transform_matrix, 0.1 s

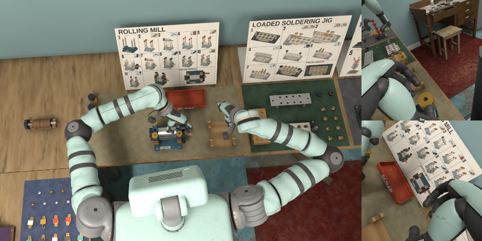R 412 -219 210, -1 0 -100, 93 36 -1, 23, tips 13 15 90, 13 64 92, 5 37 62. L 375 -47 155, -50 4 -86, 8 100 0, 23, tips 14 -15 91, 13 -63 91, 5 -37 62. Base. Camera 19 -16 1364, 32 -3 -95, -8 -100 1
right matrix: -0.355 0.935 -0.008 0.412 0.935 0.355 -0.004 -0.219 -0.001 -0.009 -1.000 0.210; gripper: 0.023; thumb: 0.013 0.015 0.090; index: 0.013 0.064 0.092; middle: 0.005 0.037 0.062
left matrix: -0.861 0.080 -0.503 0.375 0.068 0.997 0.042 -0.047 0.505 0.001 -0.863 0.155; gripper: 0.023; thumb: 0.014 -0.015 0.091; index: 0.013 -0.063 0.091; middle: 0.005 -0.037 0.062
base: 0.000 0.000 0.000

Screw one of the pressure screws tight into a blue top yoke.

right matrix: -0.355 0.935 -0.009 0.412 0.935 0.355 -0.003 -0.219 0.000 -0.010 -1.000 0.210; index: 0.014 0.064 0.092; middle: 0.005 0.037 0.061
left matrix: -0.870 0.062 -0.489 0.384 0.053 0.998 0.032 -0.036 0.490 0.002 -0.872 0.171; gripper: 0.024; thumb: 0.013 -0.013 0.091; index: 0.013 -0.065 0.091; middle: 0.005 -0.037 0.061
